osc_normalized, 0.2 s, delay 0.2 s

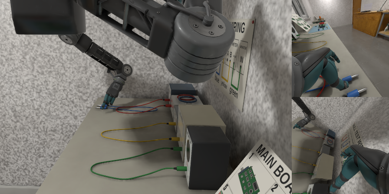R 390 -96 464, 8 -10 -99, 60 80 -3, 96, tips 15 -12 123, 21 106 124, 4 106 125, -13 107 122. L 182 491 34, -41 12 -90, 28 96 0, 48, tips 15 -4 124, 15 -89 124, 6 -44 74, -10 -40 66. Base. Camera 59 -849 495, 25 92 -30, 97 -25 2

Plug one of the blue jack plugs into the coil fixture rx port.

[0.000, 0.000, 0.000, 0.000, 0.000, 0.000, -1.00, 0.000, 0.000, 0.000, 0.000, 0.000, 0.000, 0.000, 0.000, 0.000, 0.000, 0.000, 0.000, -0.007, -0.016, -0.028, -0.002, 0.000, -0.006, 0.02, 0.000, 0.000, 0.000, 0.000, 0.000, 0.000, 0.000, 0.000, 0.000, 0.000, 0.000, 0.000, 0.000, 0.000, 0.000]
